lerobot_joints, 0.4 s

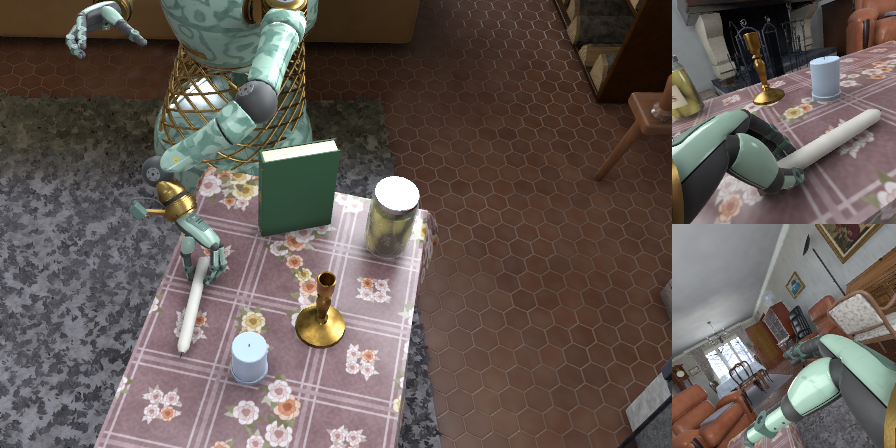R joints 137 15 62 129 11 72 29, 406 77 719, 42 91 -2, 89 -40 23, 81, tips 13 -10 103, 18 89 104, 3 90 105. L joints 87 27 59 69 -127 -88 173, 508 311 380, 50 25 -83, 32 -94 -9, 15, tips 13 -22 105, 18 -51 105, 4 -49 105. Torso joints 194. Camera 1057 826 1496, -56 -27 -78, -53 85 9
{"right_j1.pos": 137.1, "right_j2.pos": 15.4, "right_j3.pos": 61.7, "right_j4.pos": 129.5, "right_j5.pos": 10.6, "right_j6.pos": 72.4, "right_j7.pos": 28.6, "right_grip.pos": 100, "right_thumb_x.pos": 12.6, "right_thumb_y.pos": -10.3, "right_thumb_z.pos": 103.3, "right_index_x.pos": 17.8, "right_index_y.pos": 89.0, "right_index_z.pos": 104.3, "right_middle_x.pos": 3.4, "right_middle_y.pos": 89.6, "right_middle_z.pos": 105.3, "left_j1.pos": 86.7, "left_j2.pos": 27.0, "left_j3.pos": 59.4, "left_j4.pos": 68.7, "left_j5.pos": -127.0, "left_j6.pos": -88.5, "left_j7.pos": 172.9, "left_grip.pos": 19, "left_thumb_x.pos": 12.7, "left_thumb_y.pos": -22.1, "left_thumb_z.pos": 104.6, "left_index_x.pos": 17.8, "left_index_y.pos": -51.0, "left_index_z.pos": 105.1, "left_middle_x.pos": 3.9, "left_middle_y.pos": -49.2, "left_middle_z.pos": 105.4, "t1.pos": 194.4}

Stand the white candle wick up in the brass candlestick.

{"right_j1.pos": 136.8, "right_j2.pos": 15.4, "right_j3.pos": 61.5, "right_j4.pos": 129.6, "right_j5.pos": 10.3, "right_j6.pos": 72.6, "right_j7.pos": 28.7, "right_grip.pos": 100, "right_thumb_x.pos": 12.6, "right_thumb_y.pos": -10.3, "right_thumb_z.pos": 103.3, "right_index_x.pos": 17.8, "right_index_y.pos": 89.0, "right_index_z.pos": 104.3, "right_middle_x.pos": 3.4, "right_middle_y.pos": 89.6, "right_middle_z.pos": 105.3, "left_j1.pos": 81.2, "left_j2.pos": 43.8, "left_j3.pos": 68.6, "left_j4.pos": 104.0, "left_j5.pos": -147.5, "left_j6.pos": -97.0, "left_j7.pos": 173.0, "left_grip.pos": 1, "left_thumb_x.pos": 13.7, "left_thumb_y.pos": -39.2, "left_thumb_z.pos": 99.6, "left_index_x.pos": 16.8, "left_index_y.pos": -41.0, "left_index_z.pos": 102.1, "left_middle_x.pos": 4.2, "left_middle_y.pos": -42.3, "left_middle_z.pos": 102.5, "t1.pos": 195.6}
